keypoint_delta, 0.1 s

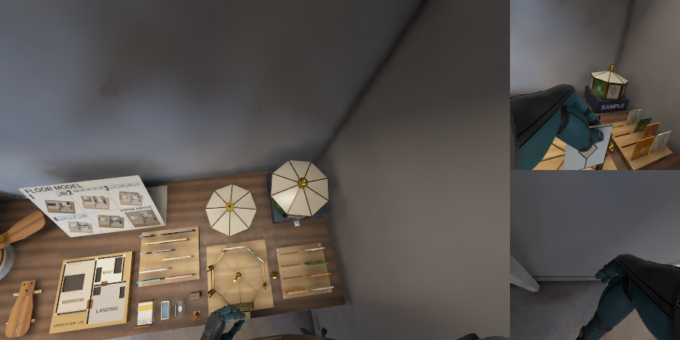R 258 1114 -344, -33 93 19, 84 38 -40, 96, tips 15 -12 123, 21 106 124, 4 106 125, -13 107 122. L -45 774 -196, 72 68 16, 4 18 -98, 0, tips 16 -40 123, 20 -53 126, 3 -51 124, -12 -49 121. Base. Head -7 69. Camera 1741, 0 93 36, 100 0 0

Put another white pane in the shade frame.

R500500500t500500500i500500500m500500500r500500500 L500500500500501499500501499t502468483i499524488m501509495r500503499 B500500500
